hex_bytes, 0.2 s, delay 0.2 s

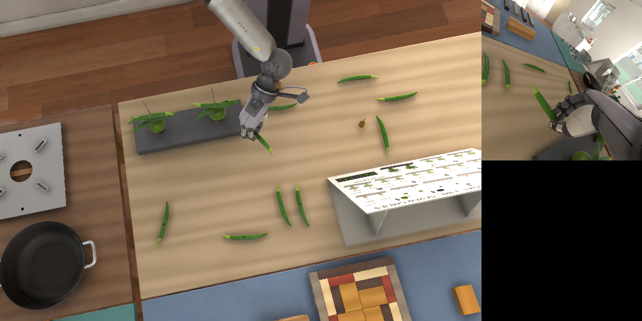R 3 976 390, 2 100 -8, -66 -5 -75, 6, tips 13 30 105, 20 50 105, 5 48 105, -8 35 48. Base. Camera 1109, -3 95 31, 100 3 0

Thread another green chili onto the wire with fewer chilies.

6D579967883182D518FFF80080080080080080080080080080080C7F5800800800
